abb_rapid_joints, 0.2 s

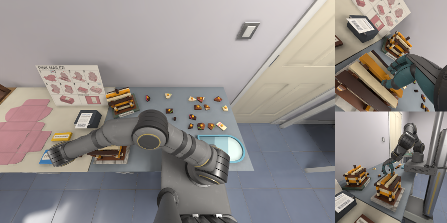R joints -67 48 33 73 -61 79 110, 186 503 172, -2 -5 -100, 100 1 -2, 28, tips 13 19 105, 18 60 105, 3 60 106. Torso joints 586. Base. Head 0 58. Camera 8 161 744, 53 0 -85, 0 -100 0
MoveAbsJ [-66.6,48.0,32.7,73.3,-61.5,78.5,110.5], vmax, fine, tool0;
g_MoveTo 28.4;
Set_thumb [12.5,18.9,104.9];
Set_index [17.7,59.9,105.2];
Set_middle [3.2,60.0,105.6];
Set_torso [586.5];
Set_base [0.0,0.0,0.0];
Set_head [0.0,58.1];

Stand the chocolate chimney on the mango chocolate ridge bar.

MoveAbsJ [-62.0,40.4,33.4,81.5,-58.7,77.8,112.0], vmax, fine, tool0;
g_MoveTo 28.7;
Set_thumb [12.7,18.7,105.0];
Set_index [17.6,60.0,105.2];
Set_middle [3.2,60.1,105.6];
